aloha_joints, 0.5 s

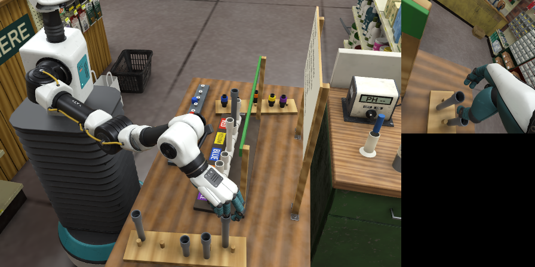R joints 79 27 47 6 -80 3, 674 -537 186, 8 -3 -100, 90 -43 9, 47, tips 15 16 124, 23 78 125, 6 78 125, -10 40 66, -22 39 59. Torso joints 267. Base. Camera 710 -1073 906, -12 75 -65, 99 14 -3
[1.380, 0.477, 0.824, 0.112, -1.393, 0.058, 0.48, 0.015, 0.016, 0.124, 0.023, 0.078, 0.125, 0.006, 0.078, 0.125, -0.010, 0.040, 0.066, -0.022, 0.039, 0.059, 0.267, 0.000, 0.000, 0.000]

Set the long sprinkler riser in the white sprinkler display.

[1.325, 0.476, 0.839, 0.125, -1.357, 0.073, 0.34, 0.015, 0.023, 0.124, 0.023, 0.069, 0.125, 0.006, 0.071, 0.125, -0.010, 0.040, 0.066, -0.021, 0.039, 0.059, 0.267, 0.000, 0.000, 0.000]
